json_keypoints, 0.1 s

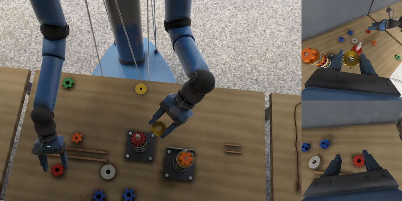R 639 -249 91, 74 5 -67, 7 -100 0, 66. L 533 149 274, 46 -58 -67, -78 -62 -1, 50. Base. Camera 733 128 1220, -30 0 -95, 2 100 -1
{"right": {"points": [550.0, -255.9, 170.8, 636.0, -206.4, 90.7, 642.1, -292.3, 90.4]}, "left": {"points": [477.5, 218.3, 354.5, 505.8, 127.3, 273.5, 560.7, 171.0, 274.0]}, "base": [0.0, 0.0, 0.000]}

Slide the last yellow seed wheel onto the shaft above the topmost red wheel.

{"right": {"points": [556.8, -270.5, 152.5, 644.4, -224.2, 72.2, 647.5, -310.2, 72.1]}, "left": {"points": [492.5, 180.9, 366.5, 518.4, 90.3, 286.3, 568.1, 124.5, 286.4]}, "base": [0.1, -0.1, 0.000]}
